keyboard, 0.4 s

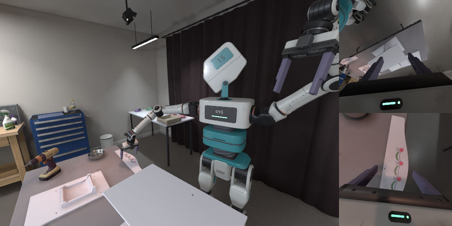R -399 653 1192, -27 90 33, 77 0 64, 128. L 405 40 467, -32 94 -12, 36 0 -93, 90. Base. Camera 703, -1 22 98, 100 3 0

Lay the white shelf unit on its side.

R> d22 r75 s41 k19 q11 j6
